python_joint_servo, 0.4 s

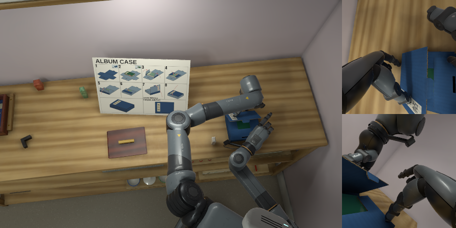R joints 29 1 -62 75 -67 -78 94, 588 91 869, 80 -17 -58, 57 -11 82, 68, tips 18 -10 122, 29 105 124, 6 43 75, -13 40 67. L joints 60 50 -60 82 74 -81 29, 618 216 824, -51 11 -85, -83 18 52, 56, tips 17 3 124, 28 -96 125, 6 -44 75, -13 -40 67. Torso joints 589. Base. Camera -55 186 2209, 32 20 -93, 53 -85 0
right.servo_j([0.506, 0.016, -1.081, 1.304, -1.167, -1.364, 1.638])
right.gripper.move(0.068)
right.move_thumb(0.018, -0.010, 0.122)
right.move_index(0.029, 0.105, 0.124)
right.move_middle(0.006, 0.043, 0.075)
right.move_ring(-0.013, 0.040, 0.067)
left.servo_j([1.045, 0.880, -1.055, 1.431, 1.291, -1.414, 0.504])
left.gripper.move(0.056)
left.move_thumb(0.017, 0.003, 0.124)
left.move_index(0.028, -0.096, 0.125)
left.move_middle(0.006, -0.044, 0.075)
left.move_ring(-0.013, -0.040, 0.067)
torso.move(0.589)
base.move(0.000, 0.000, 0.000)

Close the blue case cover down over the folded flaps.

right.servo_j([0.507, 0.016, -1.085, 1.292, -1.170, -1.363, 1.649])
right.gripper.move(0.075)
right.move_thumb(0.019, -0.018, 0.119)
right.move_index(0.029, 0.106, 0.123)
right.move_middle(0.006, 0.044, 0.076)
right.move_ring(-0.013, 0.039, 0.067)
left.servo_j([0.997, 0.950, -1.031, 1.561, 1.255, -1.340, 0.471])
left.move_thumb(0.016, 0.003, 0.124)
left.move_index(0.028, -0.095, 0.126)
left.move_middle(0.006, -0.044, 0.074)
left.move_ring(-0.013, -0.040, 0.066)
